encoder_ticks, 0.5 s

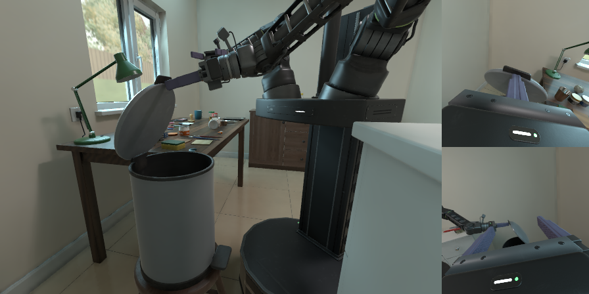R joints -7 -42 -68 133 -140 -69 -121, 320 -361 1172, 80 59 -7, 59 -81 -1, 110. L joints 35 56 53 132 0 -49 115, 573 -55 1017, 81 -52 -27, -54 -84 0, 0. Torso joints 595. Camera 741 513 987, -48 -84 -25, -87 50 0
1965,1576,1270,3561,451,1268,671,110,2441,2680,2650,3551,2054,1488,3353,0,595

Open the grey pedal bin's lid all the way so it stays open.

1965,1576,1271,3560,451,1267,672,110,2280,2738,2637,3343,2149,1544,3304,0,594
